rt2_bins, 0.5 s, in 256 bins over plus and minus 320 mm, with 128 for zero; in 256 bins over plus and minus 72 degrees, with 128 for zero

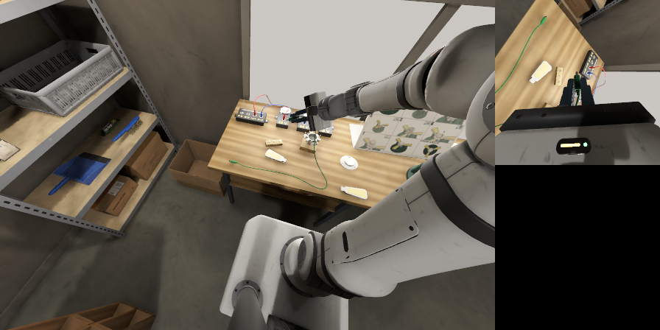R 489 149 287, 33 63 -70, 57 46 68, 11. Base. Camera -10 171 707, 51 16 -85, 30 -95 0

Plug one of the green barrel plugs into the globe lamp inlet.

0 152 93 148 95 97 153 255 128 128 128
